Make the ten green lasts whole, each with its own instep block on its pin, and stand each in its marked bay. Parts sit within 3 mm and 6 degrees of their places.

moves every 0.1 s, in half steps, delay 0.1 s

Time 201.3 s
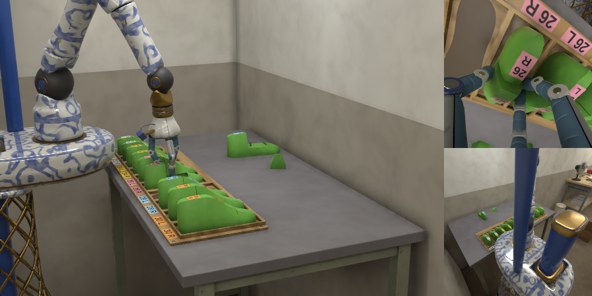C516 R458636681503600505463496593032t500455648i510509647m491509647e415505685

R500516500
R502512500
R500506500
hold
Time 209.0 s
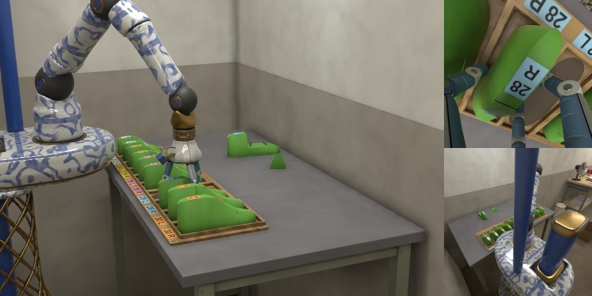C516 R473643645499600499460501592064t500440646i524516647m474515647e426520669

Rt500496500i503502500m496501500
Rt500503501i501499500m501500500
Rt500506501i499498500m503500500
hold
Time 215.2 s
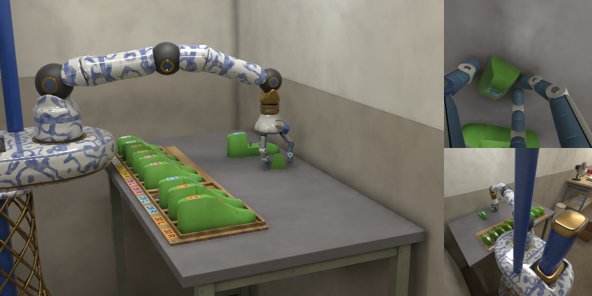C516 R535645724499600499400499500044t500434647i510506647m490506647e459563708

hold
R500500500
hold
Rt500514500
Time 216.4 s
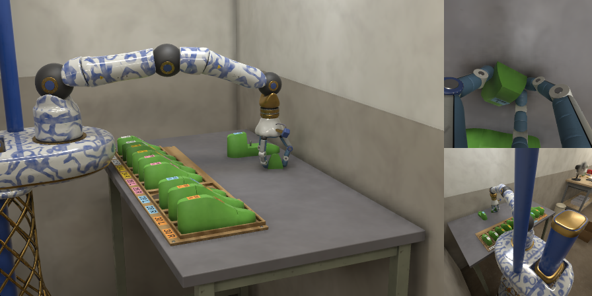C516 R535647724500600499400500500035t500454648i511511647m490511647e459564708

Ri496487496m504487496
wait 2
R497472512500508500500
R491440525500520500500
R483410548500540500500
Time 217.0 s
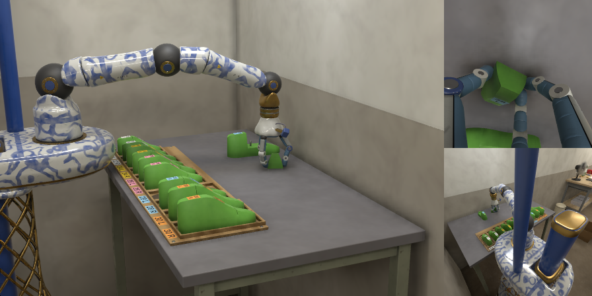C516 R535643726500600499400500504035t500453648i511510647m491511647e458559709

R474400570500556502500
R471424585500568502500
R468456593500576502500
R465482597502578502500
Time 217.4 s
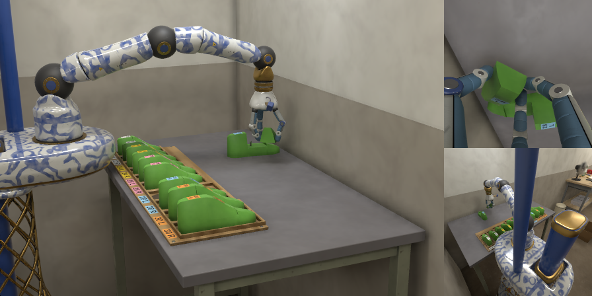C516 R530627739500600499408500540035t500453648i511510647m491511647e454550715

R464494595502576500500
R467500587502572500500
R472500577502564500500
R480500556500548500500
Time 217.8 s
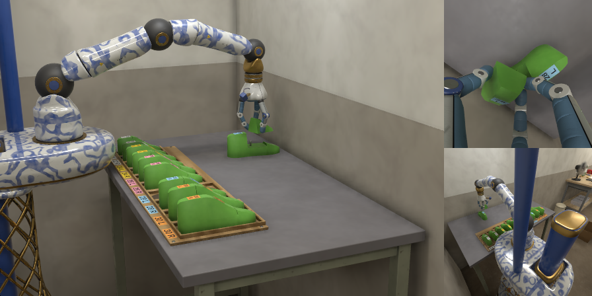C516 R522625759499600500444499583035t500453648i511510647m491511647e451546726

R488500535500530500500
R494500517502514500500
R498500504
hold
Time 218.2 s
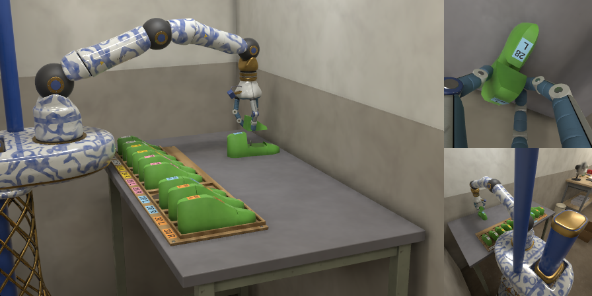C516 R519625768500600501467499594035t500453648i511510647m491511647e449546731

hold
R502516500500500498500
R504532500502500496500
R502538498
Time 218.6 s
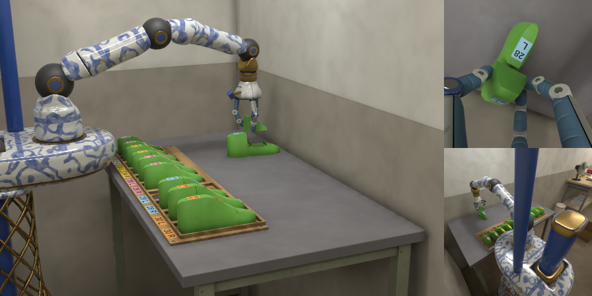C516 R519626768500600501467499594035t500453648i511510647m491511647e449546731

R500532498
R500518500
hold
hold
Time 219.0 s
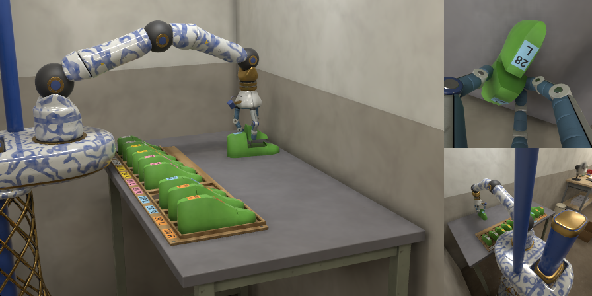C516 R520633768501600503467498594035t500453648i511510647m491511647e450548731

hold
R498504498500502500500
R496508498
R496512498498502500500
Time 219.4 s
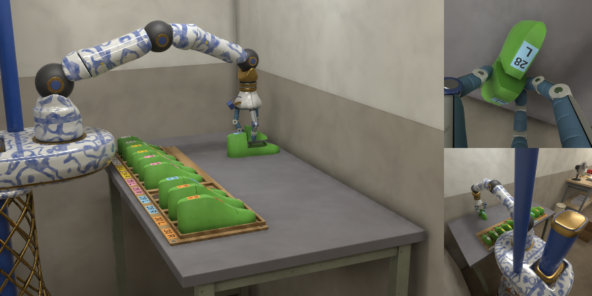C516 R520634767501600502468498595035t500453648i511510647m491511647e450548730

R498516500
R498520500
R500518500
R500514500
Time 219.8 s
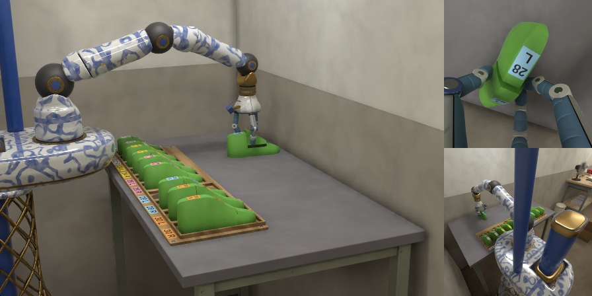C516 R519638767501600502468499595035t500453648i511510647m491511647e451550731

R500512500
hold
hold
hold
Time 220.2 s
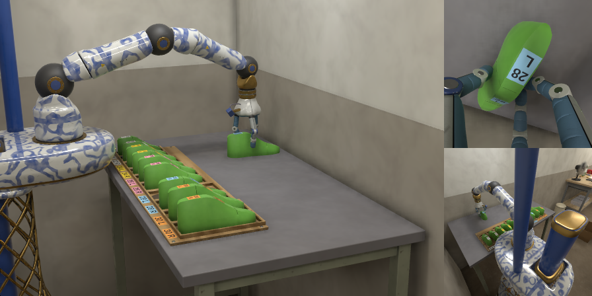C516 R519640767501600502468499595034t500453648i511510647m491511647e451551731

Rt500482498i505503499m495503499
hold
Rt500482498
Rt500487498i507504500m494503500
Rt500496500i506502501m492502501
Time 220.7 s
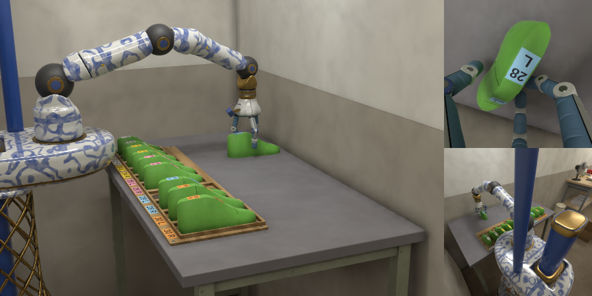C516 R519640767501600502468499595053t500435646i516512646m487513646e451551731

R500500500t500502501i505500501m493500501
Rt500505501
Ri501499500m498499500
Rt500502500
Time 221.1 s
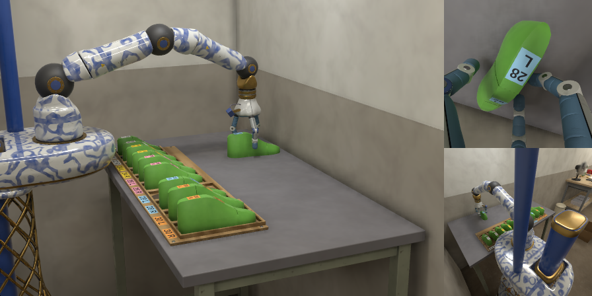C516 R519640767501600502468499595060t500435647i521513647m480513647e451551731

Rm499499500
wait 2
R498508504498492502500
R495516506496484502500
R498522504496488502500
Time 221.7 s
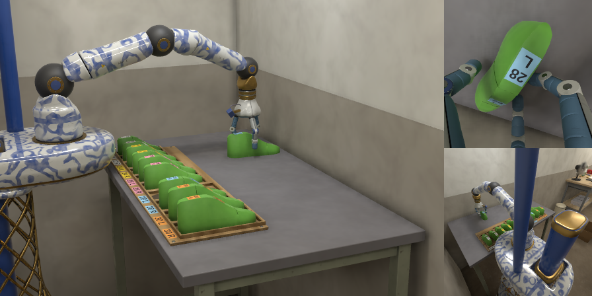C516 R519641768500600501464500593059t500436646i521513647m479512647e451552731

R498520500
R500512500
R500504500
hold
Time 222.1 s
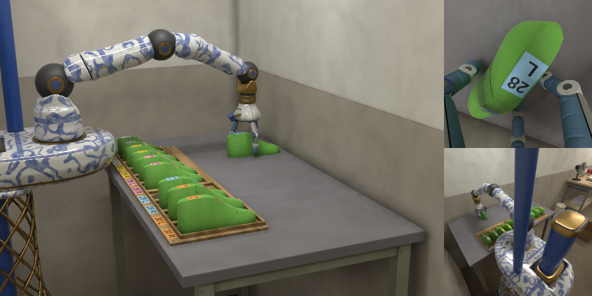C516 R519645768500600499461501592059t500436646i521513647m479512647e452555733

hold
Rt500515500
Rt500521501
Rt500512503
Rt500519499
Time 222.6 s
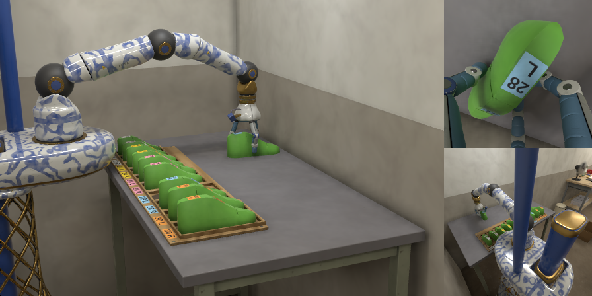C516 R519645768500600499461501592052t500448647i521513647m479514647e452555733

Rt500524496i501498500m500497500
Rt500524495i501495500m500495499
Ri501491499m500490498
Ri500488498m502487497
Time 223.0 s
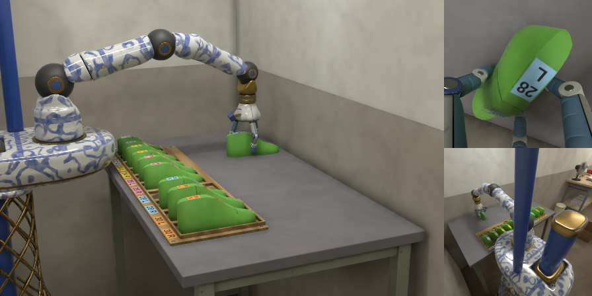C516 R519644768500600499461501592052t500454647i521517647m479518647e452555733

Ri498487497m504486496
Ri497486496m505485496
hold
hold
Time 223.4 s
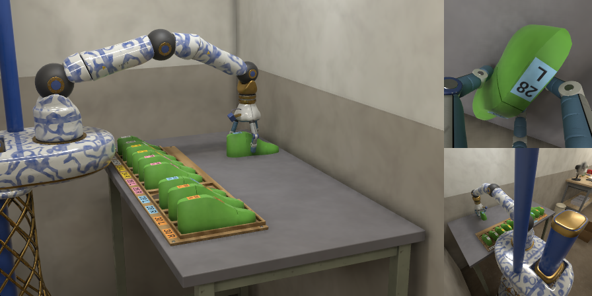C516 R519645768500600499461501592051t500453647i521516647m479517647e452555733

R493472487
R487440472
R474406445
R462388422500498500500
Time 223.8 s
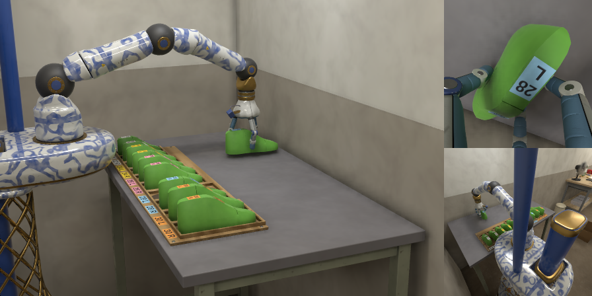C516 R517637764500600499461500592051t500453647i521516647m480517647e448542728

R454404405
R451436398
R449468394
R447486392e455442451
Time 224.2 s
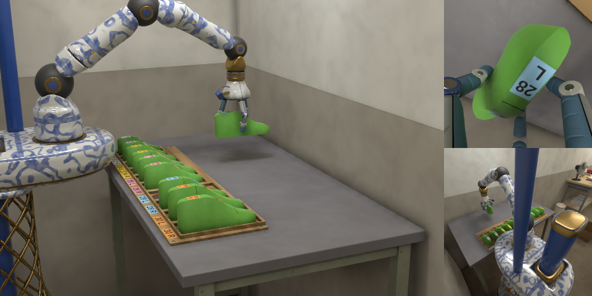C516 R508621746501600500461500592051t500453647i521516647m480517647e440525717

R447494392500498502500e457450453
R449496394
R449496392
R447496394
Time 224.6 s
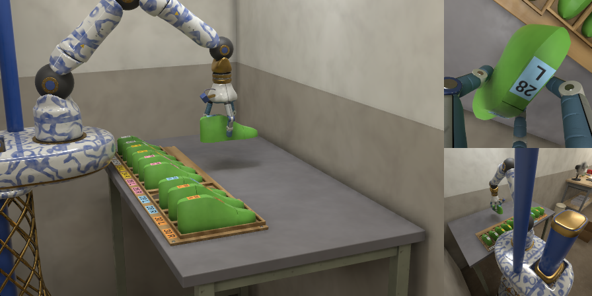C516 R495620720500600500460500592051t500453647i521516647m480517647e429512703

R447496394498498500500
R449496394
R449496394
R449496394
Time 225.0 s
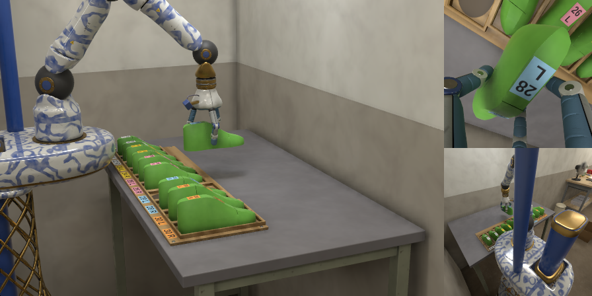C516 R484620698501600500459500591051t500453647i521516647m480517647e420506694

R447496394
R449498396500498500500
R452498402
R457496413
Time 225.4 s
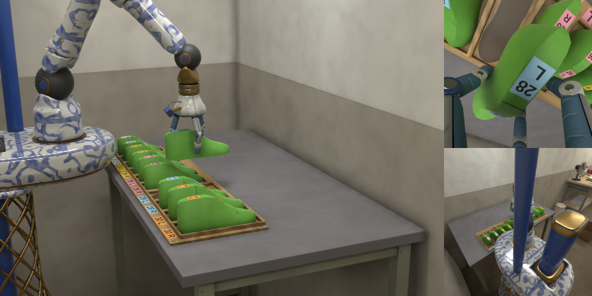C516 R474620678501600501459500591051t500453647i521516647m480517647e414504688

R469496436
R480498462
R492498483
hold
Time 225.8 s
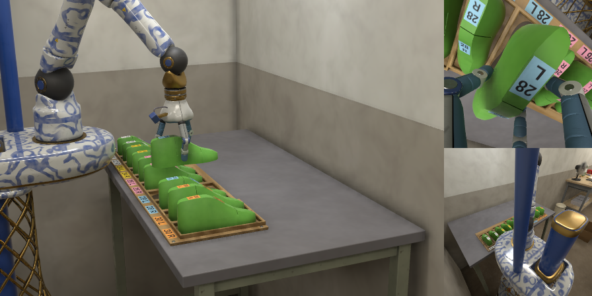C516 R467620663501600501458500591051t500453647i522516647m480517647e410504683

hold
hold
R500526502498502502500
R498556504496502504500
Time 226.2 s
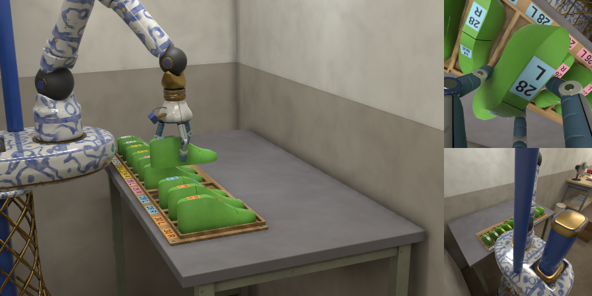C516 R467622663500600500459500591051t500453647i522516647m480517647e412504683

R498574504
R498576502
R498560500
R498540500
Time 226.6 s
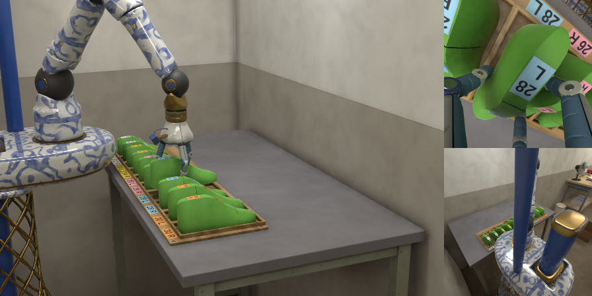C516 R467638663499600499459500591051t500453647i522516647m480517647e421511679

R498524502
R498516500
R500512498
R502506498
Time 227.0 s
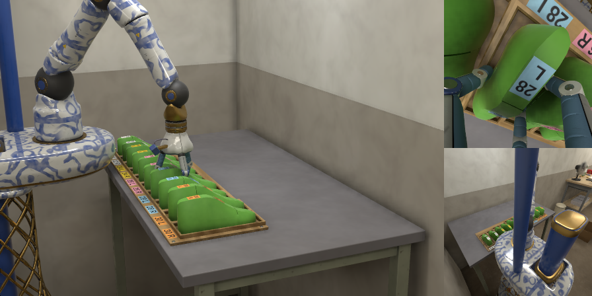C516 R466643663499600499459501591051t500453647i522516647m480517647e424514678

R500502500
hold
hold
R500500500t500501500i508505500m492504500
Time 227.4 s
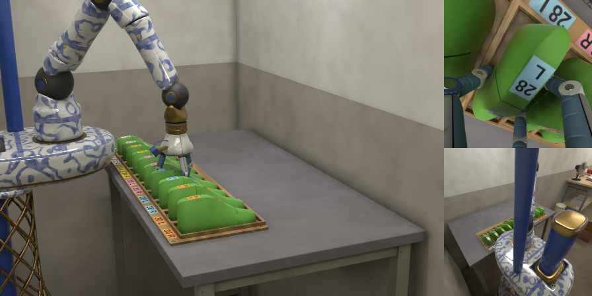C516 R467643663499600499459501591051t500453647i522515647m480517646e424514678

Ri506504499m493504499
Ri506504499
Rt500501500i507503499m492503499
R500502500i509504500m491504500
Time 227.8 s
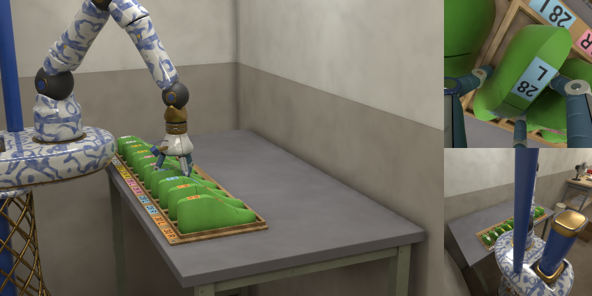C516 R467643663499600499459501591062t500452647i528520645m473521645e424514678

Ri504502501m496502501
Ri500500501m500500501
hold
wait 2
R498486500m501500500
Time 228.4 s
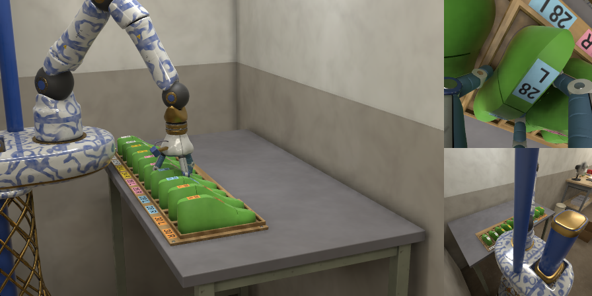C516 R467643663499600499459501591066t500452648i532521646m469523646e425514678

R500468500
R500444500m500499500
R500426500i501499500m499498500
R500418500i501498500m498497500
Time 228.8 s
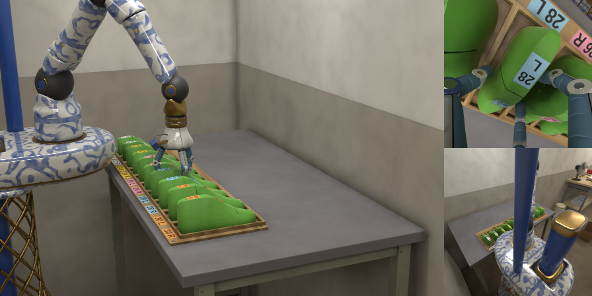C516 R466635663499600498459501591066t500453648i531521646m470522646e418508680

R500424498
R502454500
Rm499499500
hold
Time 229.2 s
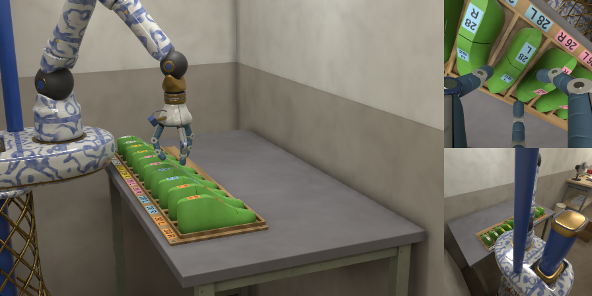C516 R466622663499600498459501591066t500453648i532519646m468519646e412504683

R500500498
R498494498t500502499i507503500m493504500
R500470500502500500500t500497499i512506500m488507500
R500444500t500490499i515509500m485509500
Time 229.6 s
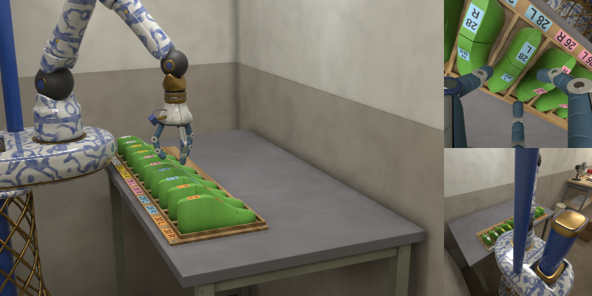C516 R466621663499600499459501591070t500454647i535520646m465521646e410504683

R500428500502500498500t500488500i513508500m486508500
R500426500i509505500m491505500
R500434498t500496500
R500448498502500500500
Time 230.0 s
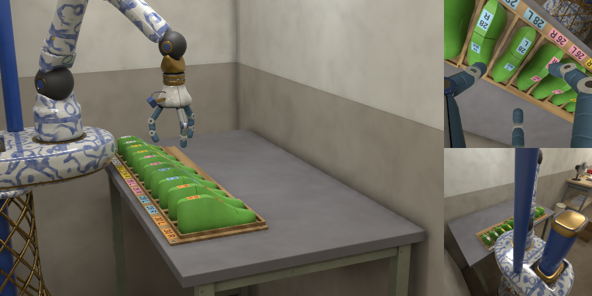C516 R466606663500600500459500591100t500442647i550529647m450529647e403499687

R500470500
hold
R502500500
hold
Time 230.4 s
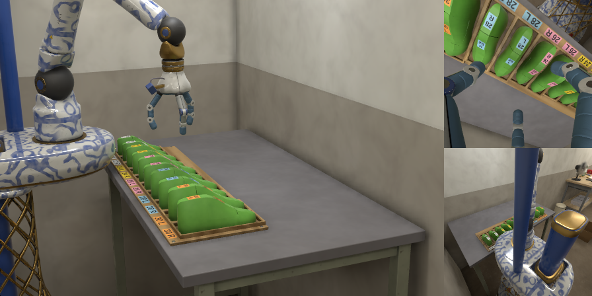C516 R466601663500600501459499591102t500441647i551529647m449530647e401499688

hold
hold
hold
hold
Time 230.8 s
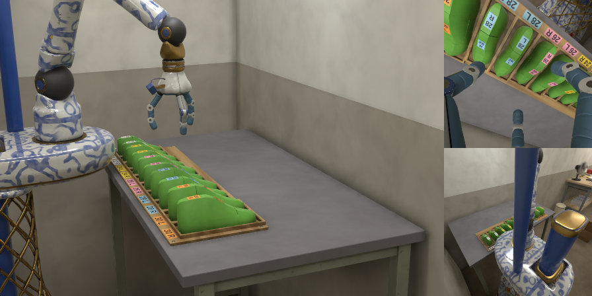C516 R467601663500600501459499591102t500441647i551529647m449530647e402499688

hold
hold
hold
hold
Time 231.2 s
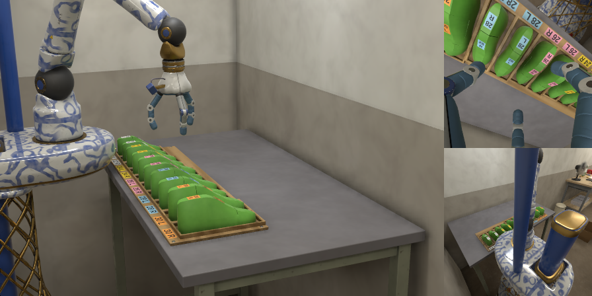C516 R467601663500600501459499591102t500441647i551529647m449530647e402499688

done
